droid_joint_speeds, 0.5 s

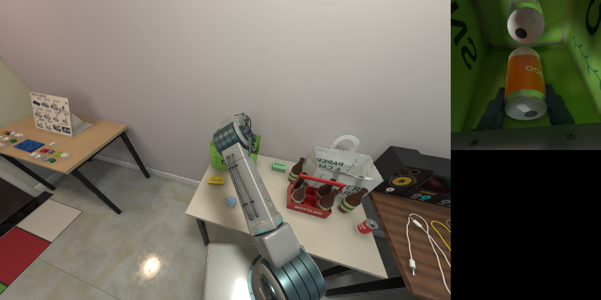R joints -27 64 -40 67 14 65 101, 685 -9 869, -10 -40 -91, 97 -24 0, 44. Torso joints 513. Base. Head 1 44. Camera 6 151 1528, 72 1 -69, 2 -100 0

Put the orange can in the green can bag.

[0.06, 0.27, 0.07, -0.11, 0.07, -0.12, 0.12, 0.63, 0.000, 0.000, 0.000, 0.000, 0.00, 0.00]
